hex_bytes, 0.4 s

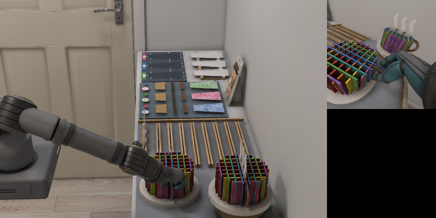R 19 916 1199, -4 88 48, 100 1 6, 15, tips 13 25 105, 18 53 105, 4 53 105. Base. Camera 1811, 0 49 87, 100 0 0

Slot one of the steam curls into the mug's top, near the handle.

8C87FC68E800800800CE0800800800800800800800800800800800800
